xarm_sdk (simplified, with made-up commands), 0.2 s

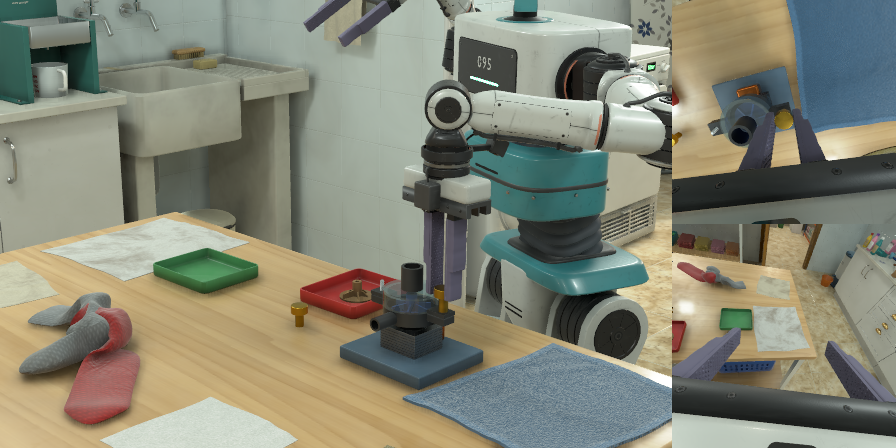R 300 -361 394, 84 7 -54, 14 -98 10, 128. L 437 412 131, 0 0 -100, -26 97 0, 27. Base. Camera 1131 1721 668, -36 -89 -29, -93 38 -1
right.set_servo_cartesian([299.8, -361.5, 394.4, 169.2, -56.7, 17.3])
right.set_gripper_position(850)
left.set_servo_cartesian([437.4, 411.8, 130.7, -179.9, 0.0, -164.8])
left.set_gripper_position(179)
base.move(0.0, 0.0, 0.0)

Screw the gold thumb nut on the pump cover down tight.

right.set_servo_cartesian([299.7, -361.5, 394.5, 169.2, -56.7, 17.3])
left.set_servo_cartesian([437.3, 411.6, 130.8, -180.4, -0.1, -171.4])
left.set_gripper_position(124)
base.move(-0.1, 0.0, 0.0)
